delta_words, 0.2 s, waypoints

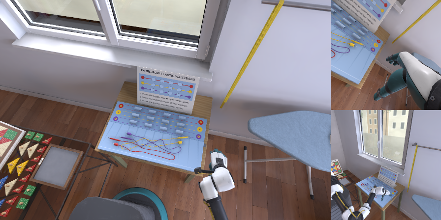R 233 929 191, 0 100 0, 22 0 98, 96, tips 15 -12 123, 21 106 124, 4 106 125, -13 107 122, -28 104 102. Base. Camera 1118, -1 88 48, 100 1 0

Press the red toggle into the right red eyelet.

R right 0
